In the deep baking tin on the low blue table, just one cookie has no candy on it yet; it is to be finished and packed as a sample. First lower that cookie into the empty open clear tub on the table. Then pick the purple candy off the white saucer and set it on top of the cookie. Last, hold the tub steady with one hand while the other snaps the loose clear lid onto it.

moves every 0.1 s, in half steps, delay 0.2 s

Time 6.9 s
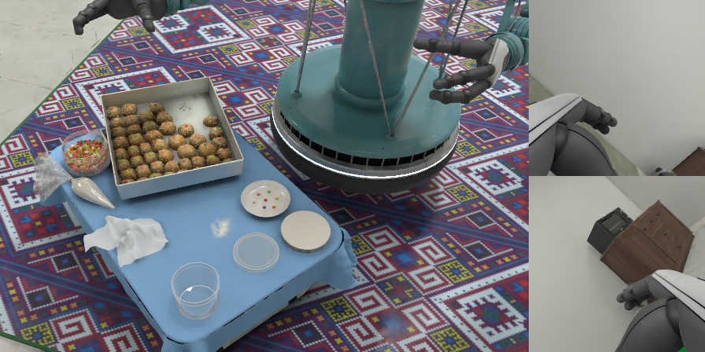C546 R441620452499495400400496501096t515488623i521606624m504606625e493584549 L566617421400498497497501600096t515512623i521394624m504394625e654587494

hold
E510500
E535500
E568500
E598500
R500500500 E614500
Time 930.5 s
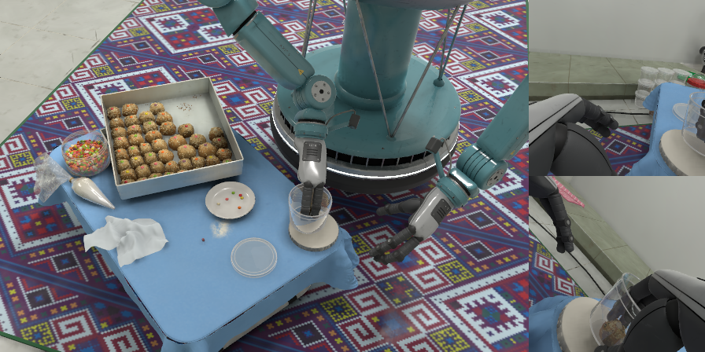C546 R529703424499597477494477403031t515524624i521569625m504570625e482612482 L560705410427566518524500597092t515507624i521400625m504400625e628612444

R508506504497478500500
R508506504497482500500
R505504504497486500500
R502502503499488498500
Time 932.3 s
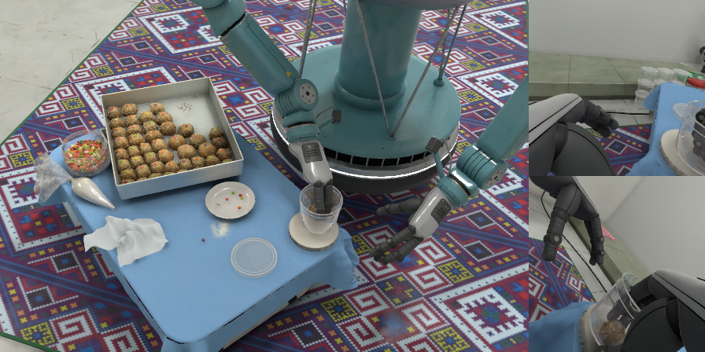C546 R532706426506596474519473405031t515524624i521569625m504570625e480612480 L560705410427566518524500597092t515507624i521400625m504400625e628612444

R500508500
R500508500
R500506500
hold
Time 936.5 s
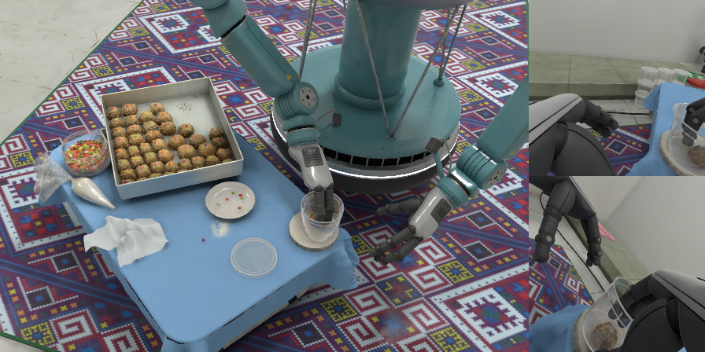C546 R532705422506596474519473405040t515519625i521574626m504575626e480612478 L560705410427566518524500597092t515507624i521400625m504400625e628612444

R501500492
R502500493
R501500494
R500500497
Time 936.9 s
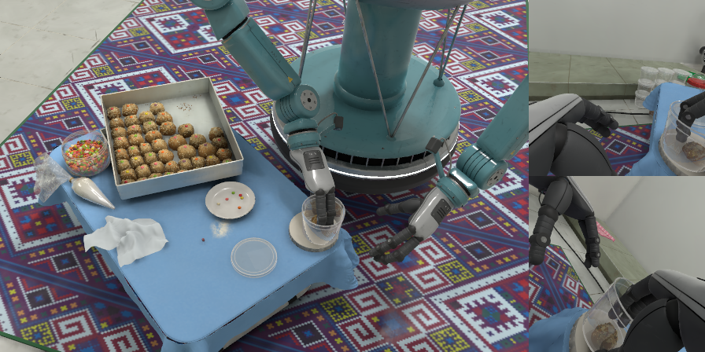C546 R532705420506596474519473405040t515519625i521574626m504575626e481612477 L560705410427566518524500597092t515507624i521400625m504400625e628612444

hold
R500498503
R499494506
R498492507
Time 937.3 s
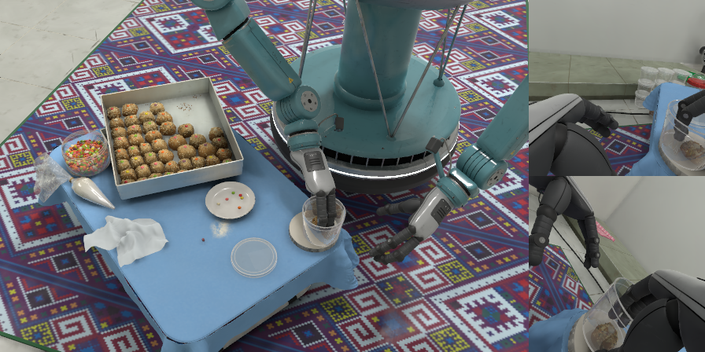C546 R532705420506596474519473405040t515519625i521574626m504575626e481612477 L560705410427566518524500597092t515507624i521400625m504400625e628612444

hold
R501498502
hold
hold
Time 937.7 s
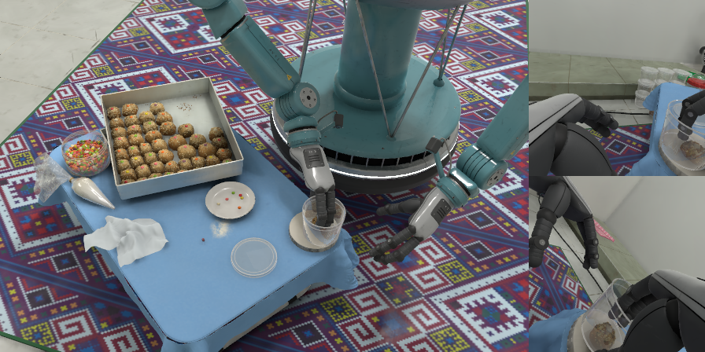C546 R532704420506596474519473405040t515519625i521574626m504575626e480611478 L560705410427566518524500597092t515507624i521400625m504400625e628612444

R500494500
R500486500
R498474501
R500462503e467490502
R500448503
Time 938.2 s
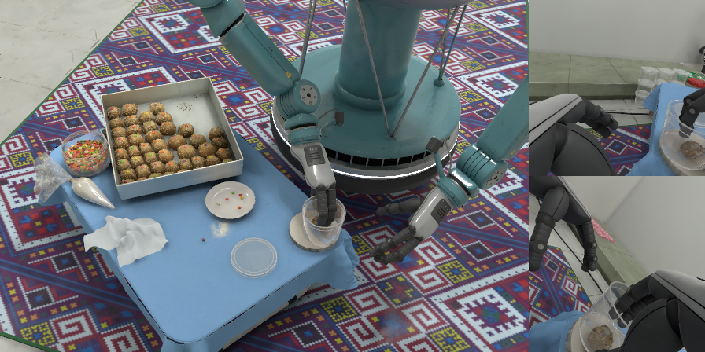C546 R532701421506596474519473405040t515519625i521574626m504575626e477611479 L560705410427566518524500597092t515507624i521400625m504400625e628612444

R495440504
R480444503506504501500
R464454499510508503500
R453470497512510503500e455476493
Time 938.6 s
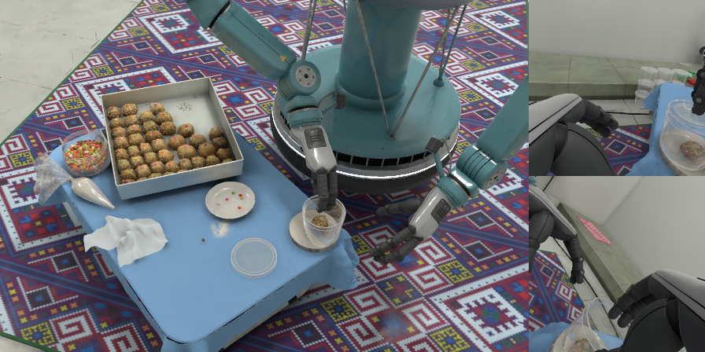C546 R530689421506597476518475405040t515519625i521574626m504575626e468607480 L560705410427566518524500597092t515507624i521400625m504400625e628612444

R450482497514510502500
R460490497511508502500
R475494496507506502500
R488496497
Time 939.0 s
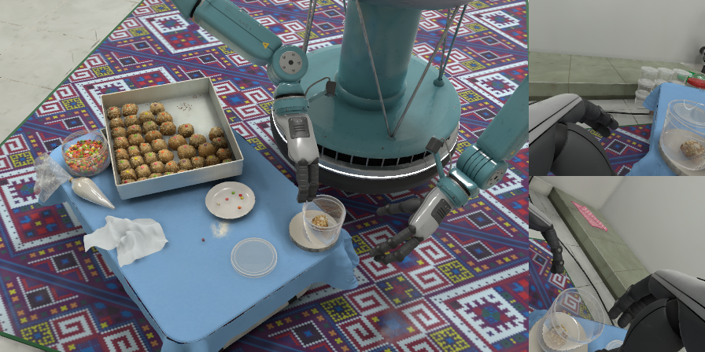C546 R521685421503599484512484402040t515519625i521574626m504575626e460603479 L560705410427566518524500597092t515507624i521400625m504400625e628612444

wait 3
Rt500499500i500502500m500499499
Rt500492501i499509502m500490495
Rt500481501i497520501m501477479
Rt500473499i495525499m502471461
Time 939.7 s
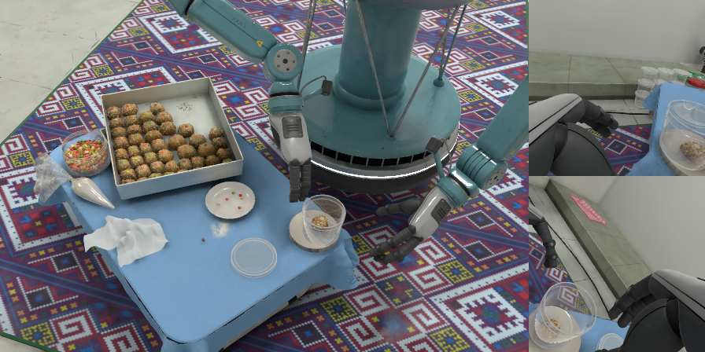C546 R519684421501599485511485402041t515519625i521575626m504574625e459603479 L560705410427566518524500597092t515507624i521400625m504400625e628612444

Rt500475497i495522496m502479456
Rm501492471
hold
Rm500500495
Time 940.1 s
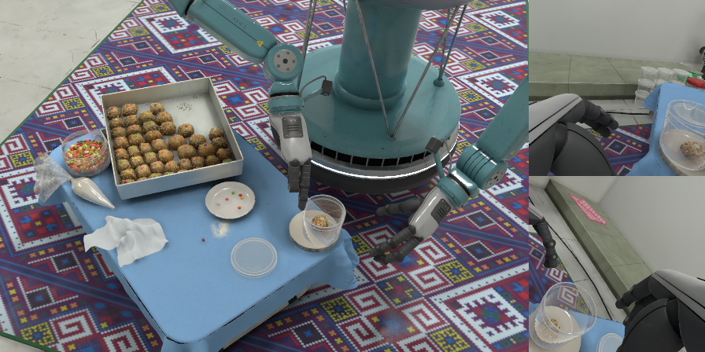C546 R519684421501599485511485402066t515492624i516602625m506544583e459603479 L560705410427566518524500597092t515507624i521400625m504400625e628612444

hold
hold
R497502500502502499500t500510502i499488502
R493502500t500516502i499483499
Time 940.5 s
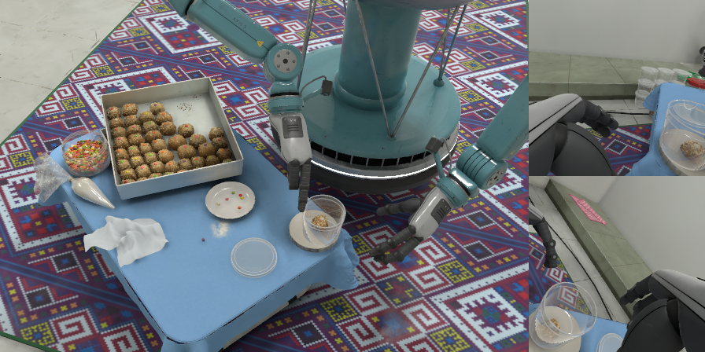C546 R519684421501599485511485402072t515488623i515606623m506544574e459603479 L560705410427566518524500597092t515507624i521400625m504400625e628612444

R487502499501504502500t500516499i500483495
R483502497501504502500t500512495i500487488
R478504497503506500500t500509489i501488485
R472504496502508499500t501511484i501489488
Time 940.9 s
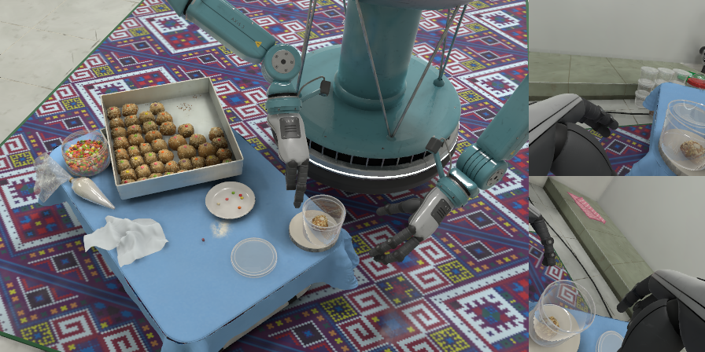C546 R518685421501599486509486401047t515503624i515587621m506544574e458602479 L560705410427566518524500597092t515507624i521400625m504400625e628612444

R469504495502510499500t501509487i502490494
R466506495503512500500t501512491i501491498
R462508493503512500500t501510497i502488500
R460508492503512500500t501510499i501488500
